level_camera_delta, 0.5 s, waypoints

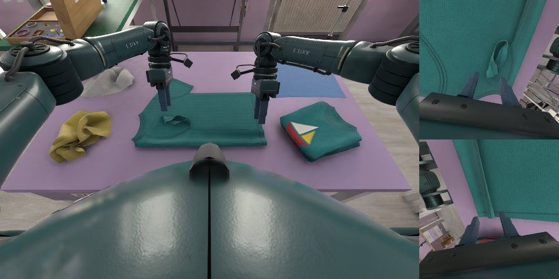R 163 434 364, 0 83 -55, 0 55 83, 44. L -151 434 421, 0 89 -46, -1 -46 -89, 44. Base. Head 0 57. Camera 1309, 0 84 54, 100 0 0

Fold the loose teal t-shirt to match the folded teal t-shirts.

R500465547543500500500 L500466539538499500500 B500500500
